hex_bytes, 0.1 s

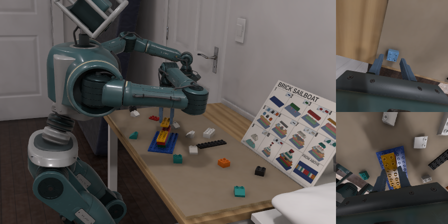R 21 558 1492, -1 100 -2, 99 1 -15, 31. L 113 590 1891, 1 100 0, -89 1 -46, 46. Base. Camera 650, 2 33 94, 100 -5 0

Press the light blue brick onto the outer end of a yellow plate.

8038038067FF8097FECF0800800800800800800953800800800
